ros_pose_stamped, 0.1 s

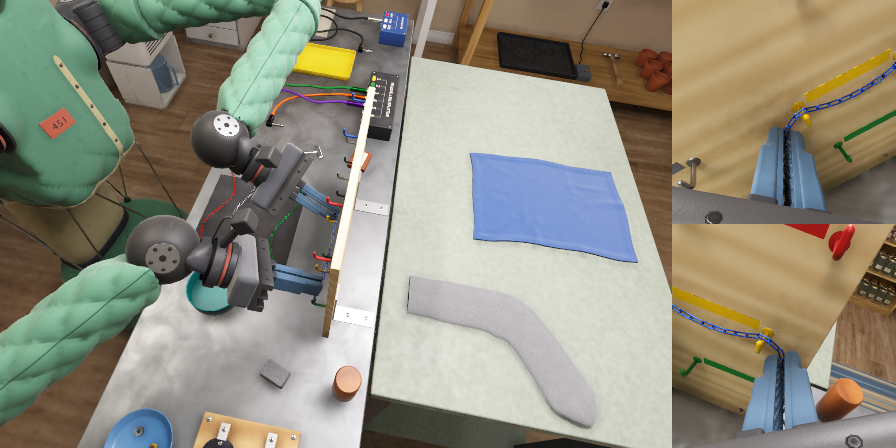R 826 -282 176, 87 24 -42, 43 -79 44, 4. L 813 -146 175, 90 -6 -43, -30 -80 -52, 4. Camera 894 -511 707, -10 54 -84, 96 28 7
right_pose: {position: {x: 0.8264, y: -0.2823, z: 0.1762}, orientation: {x: 0.779, y: 0.320, z: 0.535, w: 0.064}}
right_gripper: {position: 0.0037}
left_pose: {position: {x: 0.8130, y: -0.1460, z: 0.1752}, orientation: {x: -0.796, y: 0.283, z: -0.515, w: 0.145}}
left_gripper: {position: 0.0037}

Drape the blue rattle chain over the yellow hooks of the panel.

right_pose: {position: {x: 0.8263, y: -0.2821, z: 0.1764}, orientation: {x: 0.779, y: 0.320, z: 0.535, w: 0.064}}
right_gripper: {position: 0.0009}
left_pose: {position: {x: 0.8130, y: -0.1458, z: 0.1752}, orientation: {x: -0.796, y: 0.283, z: -0.515, w: 0.144}}
left_gripper: {position: 0.0000}
